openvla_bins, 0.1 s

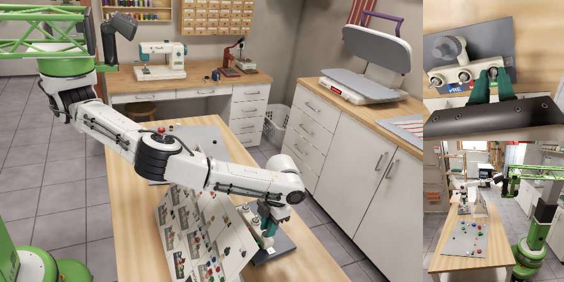R 173 270 889, -7 85 53, 44 50 -74, 20. Base. Camera 769, 7 -84 -53

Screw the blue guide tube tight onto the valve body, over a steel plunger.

128 115 124 128 123 125 53 128 128 128
